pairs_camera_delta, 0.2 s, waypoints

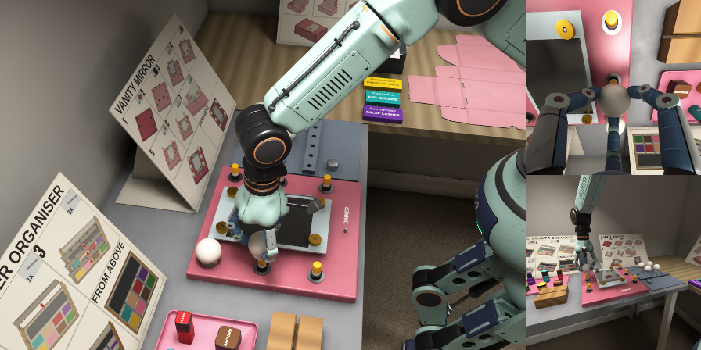R -3 124 943, -1 73 69, -66 51 -55, 41, tips 0 -28 146, 26 16 146, -24 14 146. Base. Camera 841, 1 -73 -68

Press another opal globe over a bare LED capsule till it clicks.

position x=+0 y=+8 z=+8 grip=-15 thumb thumb_x=+0 thumb_y=+24 thumb_z=-11 index index_x=-28 index_y=-19 index_z=-17 middle middle_x=+27 middle_y=-15 middle_z=-15
